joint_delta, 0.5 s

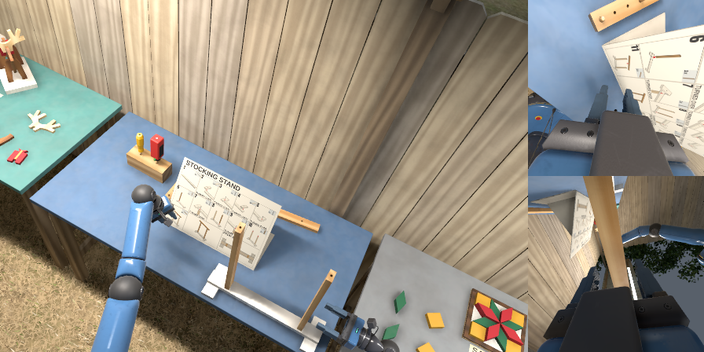R joints 35 34 80 100 -111 116, 569 -310 190, 22 98 0, -98 22 1, 66. L joints 14 67 42 19 -94 34, 786 323 125, 30 -26 -92, 64 -66 39, 30. Torso joints 492. Base. Camera -49 -55 1544, 64 5 -77, 25 -96 15

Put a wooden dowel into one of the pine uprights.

L498442553336710312500 B500500500
